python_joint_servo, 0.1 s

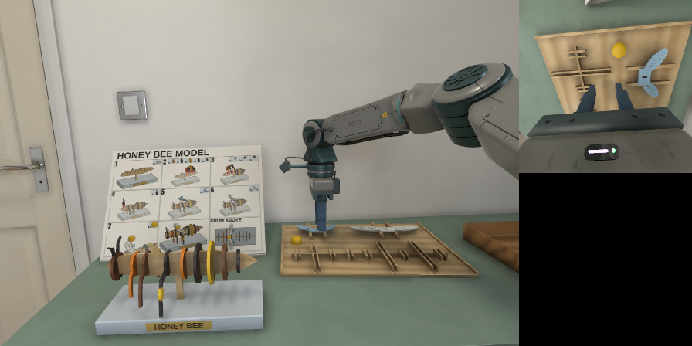R joints 14 69 59 57 125 -78 -52, 725 107 77, -1 1 -100, 100 -9 -1, 36. Torso joints 486. Base. Camera -46 263 355, 98 -1 -18, -2 -100 -4
arm.servo_j([0.249, 1.211, 1.033, 0.994, 2.188, -1.361, -0.903])
arm.gripper.move(0.036)
torso.move(0.486)
base.move(0.000, 0.000, 0.000)

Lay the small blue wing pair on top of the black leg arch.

arm.servo_j([0.252, 1.208, 1.035, 1.001, 2.189, -1.359, -0.900])
base.move(0.048, 0.000, -0.001)
